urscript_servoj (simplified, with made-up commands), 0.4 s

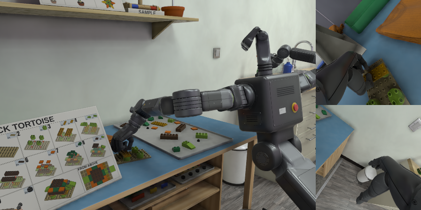R joints 68 124 -26 132 112 -67 24, 320 -387 1004, 0 0 -100, 100 0 0, 96, tips 15 -12 123, 21 106 124, 4 106 125, -13 107 122, -28 104 102. L joints 78 105 -81 111 53 -75 97, 335 633 771, 0 0 -100, -18 -98 0, 4, tips 17 -34 105, 18 -62 107, 6 -44 72, -10 -40 64, -21 -40 58. Torso joints 151. Base. Camera -658 1149 1254, 79 -57 -23, -58 -81 0
right: servoj([1.1848, 2.1567, -0.4585, 2.3047, 1.9592, -1.1614, 0.4235])
right: rq_move(0)
right: set_thumb([0.015, -0.012, 0.123])
right: set_index([0.021, 0.106, 0.124])
right: set_middle([0.004, 0.106, 0.125])
right: set_ring([-0.013, 0.107, 0.122])
right: set_little([-0.028, 0.104, 0.102])
left: servoj([1.3564, 1.8386, -1.4072, 1.9403, 0.9165, -1.3116, 1.6857])
left: rq_move(244)
left: set_thumb([0.017, -0.034, 0.105])
left: set_index([0.018, -0.062, 0.107])
left: set_middle([0.006, -0.044, 0.072])
left: set_ring([-0.010, -0.040, 0.064])
left: set_little([-0.021, -0.040, 0.058])
set_torso([0.151])
set_base([0.000, 0.000, 0.0000])

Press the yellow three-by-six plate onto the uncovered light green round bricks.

right: servoj([1.1819, 2.1549, -0.4619, 2.3065, 1.9546, -1.1583, 0.4252])
left: servoj([1.4276, 1.8078, -1.3621, 2.0139, 0.9282, -1.3709, 1.5676])
left: rq_move(204)
left: set_thumb([0.017, -0.023, 0.108])
left: set_index([0.017, -0.070, 0.108])
left: set_middle([0.007, -0.044, 0.074])
left: set_ring([-0.009, -0.040, 0.065])
left: set_little([-0.021, -0.040, 0.059])
set_torso([0.152])
set_base([0.000, 0.000, 0.0004])
